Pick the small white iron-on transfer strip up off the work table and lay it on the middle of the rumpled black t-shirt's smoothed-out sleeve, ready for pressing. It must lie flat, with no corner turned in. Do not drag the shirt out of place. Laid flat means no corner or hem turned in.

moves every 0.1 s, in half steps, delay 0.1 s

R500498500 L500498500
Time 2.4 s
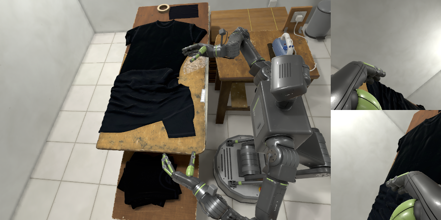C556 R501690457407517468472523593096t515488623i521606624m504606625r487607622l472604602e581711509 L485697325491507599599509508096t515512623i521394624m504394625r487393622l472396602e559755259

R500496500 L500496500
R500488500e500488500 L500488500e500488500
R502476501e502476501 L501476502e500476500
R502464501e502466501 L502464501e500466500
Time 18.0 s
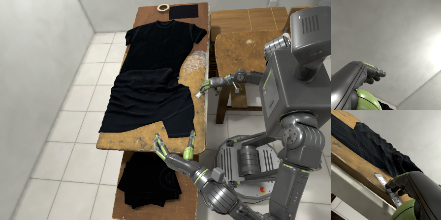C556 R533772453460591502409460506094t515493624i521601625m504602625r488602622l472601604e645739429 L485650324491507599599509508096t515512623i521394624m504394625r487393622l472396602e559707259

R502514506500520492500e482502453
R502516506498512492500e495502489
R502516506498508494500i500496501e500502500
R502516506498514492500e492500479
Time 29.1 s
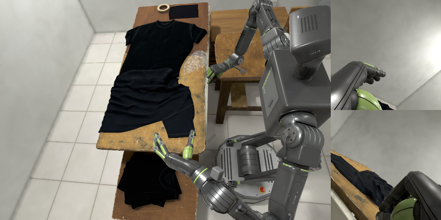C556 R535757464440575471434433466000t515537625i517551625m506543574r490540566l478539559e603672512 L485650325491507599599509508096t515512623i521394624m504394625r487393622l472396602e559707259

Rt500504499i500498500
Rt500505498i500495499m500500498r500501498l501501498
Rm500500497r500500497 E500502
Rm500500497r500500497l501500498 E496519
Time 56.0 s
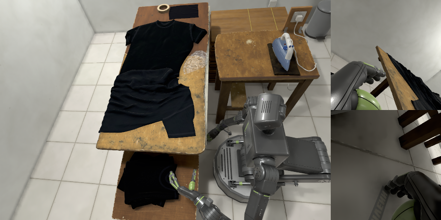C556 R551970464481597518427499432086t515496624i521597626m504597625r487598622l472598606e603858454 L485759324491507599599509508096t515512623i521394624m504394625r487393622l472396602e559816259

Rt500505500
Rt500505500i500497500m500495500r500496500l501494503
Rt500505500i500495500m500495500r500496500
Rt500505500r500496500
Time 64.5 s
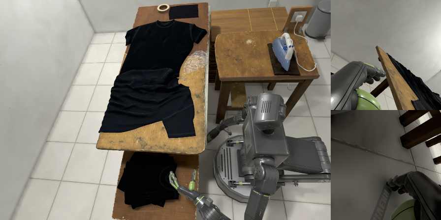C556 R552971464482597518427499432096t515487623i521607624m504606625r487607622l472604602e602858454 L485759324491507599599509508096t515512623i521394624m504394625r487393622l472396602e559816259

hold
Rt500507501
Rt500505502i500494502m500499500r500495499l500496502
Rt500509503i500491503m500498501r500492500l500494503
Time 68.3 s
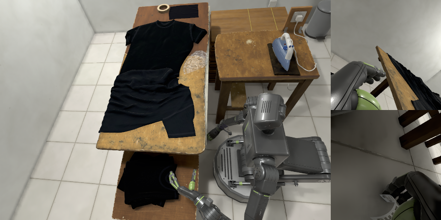C556 R552970464482597519427500432046t515518624i521579625m504579625r488575622l473577609e605858453 L485759324491507599599509508096t515512623i521394624m504394625r487393622l472396602e559816259

hold
R500498500
R500496500i501500500
Rr500501500
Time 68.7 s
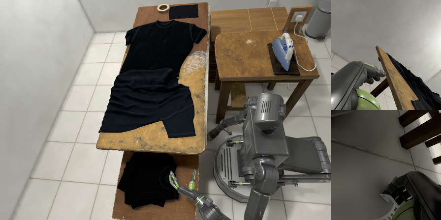C556 R552970464482597519427500432050t515515624i521580625m504579625r488579622l473582609e606858454 L485759324491507599599509508096t515512623i521394624m504394625r487393622l472396602e559816259

R500496500
R498496501
hold
Ri499500500
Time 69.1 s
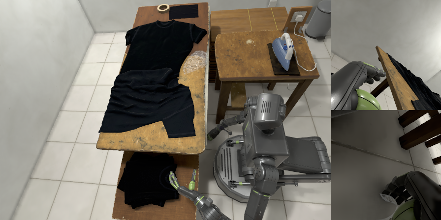C556 R552969464482597519427500432050t515514624i521580625m504579625r488580622l473582609e607858454 L485759324491507599599509508096t515512623i521394624m504394625r487393622l472396602e559816259

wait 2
R500494500e501494504 L498494501
R500482500e501482504 L498482501e500482500
R500466500e503468501 L499466503e500468500
R499454498e507458502 L499456503e499458498
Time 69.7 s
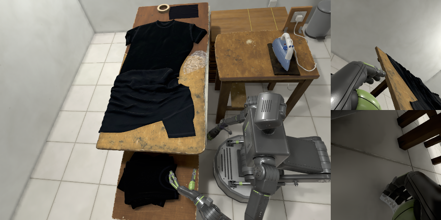C556 R552966464482597519427500432050t515514624i521580625m504579625r488580622l473582609e608856454 L485756324491507599599509508096t515512623i521394624m504394625r487393622l472396602e559815259

R500452500e505456502 L498454501e499454498
R502460499e493458498 L498460501e501460502
R500474500e486470497 L498474501e503474501
Re491488499
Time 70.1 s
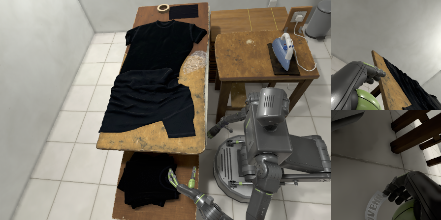C556 R552957464482597519427500432050t515514624i521580625m504579625r488580622l473582609e608847455 L485747324491507599599509508096t515512623i521394624m504394625r487393622l472396602e559805259

hold
hold
hold
hold
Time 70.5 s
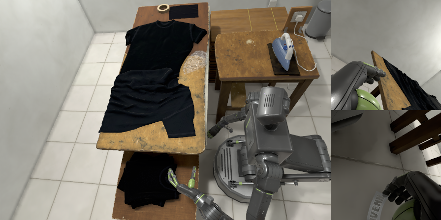C556 R552957464482597519427500432050t515514624i521580625m504579625r488580622l473582609e607845454 L485747324491507599599509508096t515512623i521394624m504394625r487393622l472396602e559804259

L499498503
hold
hold
hold
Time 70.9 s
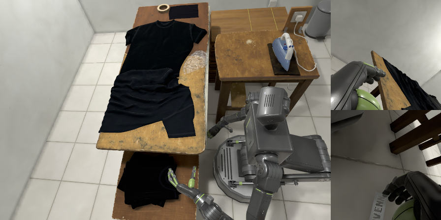C556 R552957464482597519427500432050t515514624i521580625m504579625r488580622l473582609e607845454 L485747324491507599599509508096t515512623i521394624m504394625r487393622l472396602e559804259

hold
hold
hold
hold
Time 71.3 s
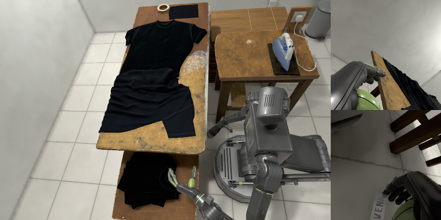C556 R552957464482597519427500432050t515514624i521580625m504579625r488580622l473582609e607845454 L485747324491507599599509508096t515512623i521394624m504394625r487393622l472396602e559804259

hold
hold
hold
L498498501
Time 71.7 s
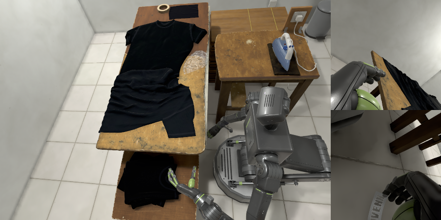C556 R552957464482597519427500432050t515514624i521580625m504579625r488580622l473582609e607845454 L485747324491507599599509508096t515512623i521394624m504394625r487393622l472396602e559804259

R500490500e500490500 L498488501e500490500
R500474500e500474500 L498472501e500474500
R500458500e504460500 L498458501e500460500
R500450500e512456502 L499450503e497452499
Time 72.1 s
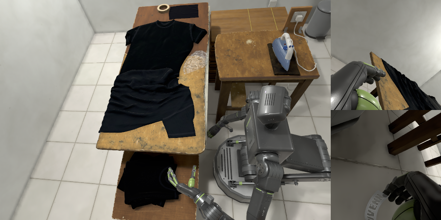C556 R552953464482597519427500432050t515514624i521580625m504579625r488580622l473582609e608843454 L485742324491507599599509508096t515512623i521394624m504394625r487393622l472396602e559801259

R500448500e514456503 L499450503e497452499
R500454500e504458500 L498456501e500456500
R499468503e481460497 L498468501e505466502
R498486501e479478495 L498484501
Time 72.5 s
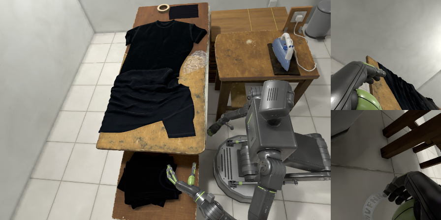C556 R552942464482597519427500432050t515514624i521580625m504579625r488580622l473582609e609831455 L485732324491507599599509508096t515512623i521394624m504394625r487393622l472396602e559789259

hold
hold
hold
hold
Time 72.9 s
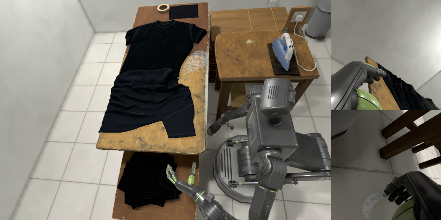C556 R552942464482597519427500432050t515514624i521580625m504579625r488580622l473582609e607830454 L485732324491507599599509508096t515512623i521394624m504394625r487393622l472396602e559789259

hold
hold
R500496500
R500490500e500492500 L499492503e500492500
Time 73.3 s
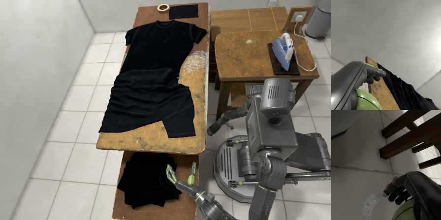C556 R552941464482597519427500432050t515514624i521580625m504579625r488580622l473582609e607830454 L485732324491507599599509508096t515512623i521394624m504394625r487393622l472396602e559789259

R502484499e496482500 L499482503e500482500
R500476500e496474500 L498474501e500474500
R500468500e498468501 L498468501e500470500
R500460500e498462501 L498460501e500462500
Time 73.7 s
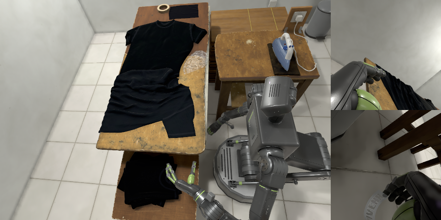C556 R552937464482597519427500432050t515514624i521580625m504579625r488580622l473582609e608827454 L485727324491507599599509508096t515512623i521394624m504394625r487393622l472396602e559785259

R500454500e502456499 L499454503e500456500
R500450500e510454503 L499450503e499452498
R500446500e517454504 L501446502e497450497
R501450502e512456504 L500448500e497452499
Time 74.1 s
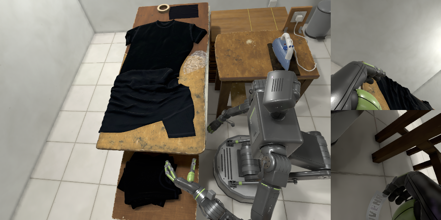C556 R552927464482597519427500432050t515514624i521580625m504579625r488580622l473582609e609818455 L485717324491507599599509508096t515512623i521394624m504394625r487393622l472396602e559776259

R498456501e503458501 L498454501e499456498
R500458500e500460500 L498458501e500458500
R500458500e500458500 L498458501e500460500
R500458500e500458500 L499458503e500458500
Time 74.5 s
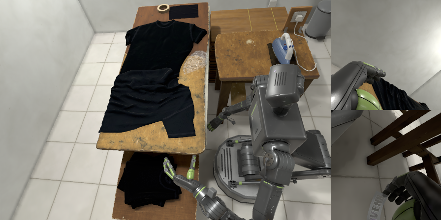C556 R552917464482597519427500432050t515514624i521580625m504579625r488580622l473582609e610808455 L485707324491507599599509508096t515512623i521394624m504394625r487393622l472396602e559766259

R499460503e496460500 L499460503e500460500
R499458503e500460500 L498458501e500458500
R500458500e500460500 L498458501e500460500
R500460500e497460499 L501460502e500460500
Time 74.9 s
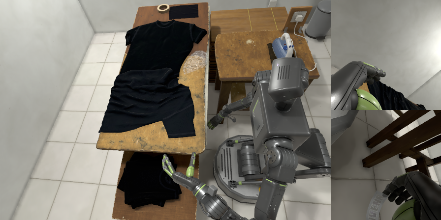C556 R552908464482597519427500432050t515514624i521580625m504579625r488580622l473582609e610799455 L485698324491507599599509508096t515512623i521394624m504394625r487393622l472396602e559757259

R500458500e500458500 L501458502e500460500
R500458500e500458500 L498458501e500458500
R501460502e496458500 L498458501e500458500
R500458500e498458501 L499456503e500458500
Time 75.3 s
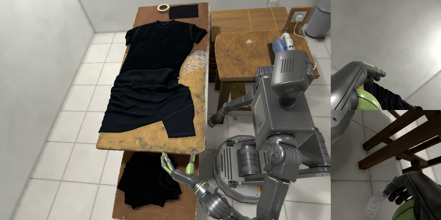C556 R552898464482597519427500432050t515514624i521580625m504579625r488580622l473582609e610788455 L485688324491507599599509508096t515512623i521394624m504394625r487393622l472396602e559746259

R500454500e503458501 L499454503e498456501
R500458500e500458500 L501456502e500458500
R500458500e500458500 L501456502e500458500
R500458500e497460499 L499460503e500460500
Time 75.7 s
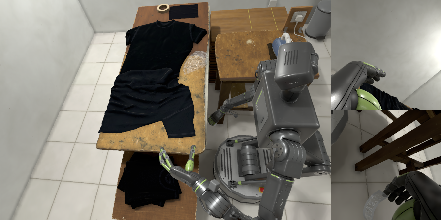C556 R552890464482597519427500432050t515514624i521580625m504579625r488580622l473582609e610781455 L485680324491507599599509508096t515512623i521394624m504394625r487393622l472396602e559739259

R501458502e497458499 L498458501e500458500
R498458501e497458499 L500458500e500458500
R498458501e498458501 L501456502e500458500
R500456500e501458502 L501456502e500458500
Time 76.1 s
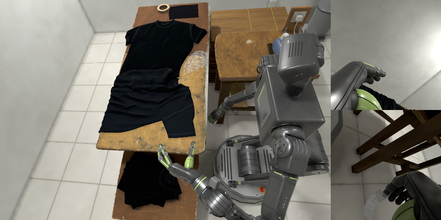C556 R552881464482597519427500432050t515514624i521580625m504579625r488580622l473582609e610772455 L485671324491507599599509508096t515512623i521394624m504394625r487393622l472396602e559730259

R500456500e503456501 L501454502e500456500
R500456500e500458500 L501454502e500456500
R501456502e500458500 L499456503e500456500
R500458500e497458499 L499458503e500458500
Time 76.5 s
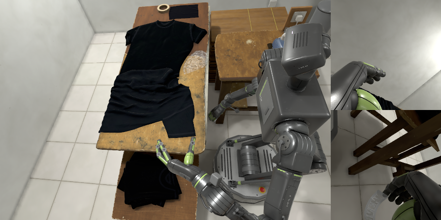C556 R552871464482597519427500432050t515514624i521580625m504579625r488580622l473582609e610763455 L485661324491507599599509508096t515512623i521394624m504394625r487393622l472396602e559720259

R500458500e500458500 L501456502e500458500
R500458500e497460499 L501458502e500460500
R501464502e488460498 L500464500e503464501
R500472500e477464496 L501472502e505470502
